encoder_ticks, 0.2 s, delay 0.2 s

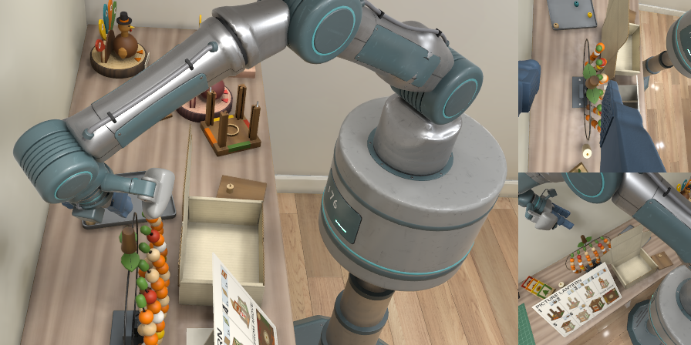R joints -15 50 62 -18 95 -41, 625 77 462, -35 -41 -84, -84 54 9, 70. Torso joints 426. Base. Camera 734 757 1218, -32 -64 -70, -93 35 10
1882,2622,2751,1846,3130,1577,70,426,0,0,2048

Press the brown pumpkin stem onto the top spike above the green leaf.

1881,2624,2742,1846,3137,1576,70,426,0,0,2048
